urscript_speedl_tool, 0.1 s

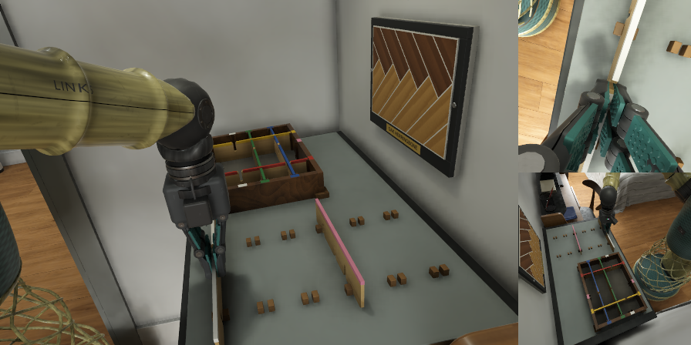R -116 351 419, 0 100 0, 99 0 13, 4. Camera 410, -6 45 89, 99 13 0

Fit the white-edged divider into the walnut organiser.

speedl(in_tool([0.000, 0.000, 0.000, 0.00, 0.00, 0.00]), a=5)
rq_move(255)
